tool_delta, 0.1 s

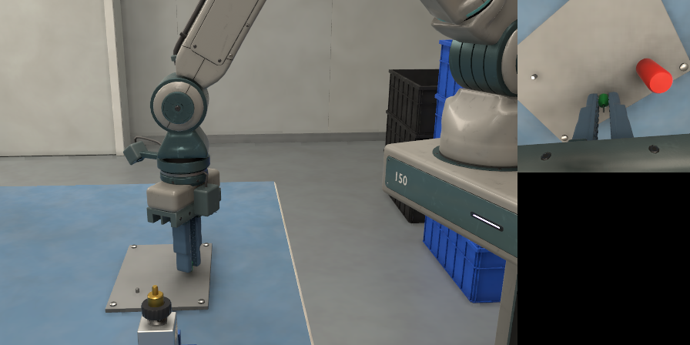R -100 367 741, 1 100 0, 46 0 89, 11. Camera 395, 0 31 95, 100 0 0

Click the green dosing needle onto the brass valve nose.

R498496465500500500489
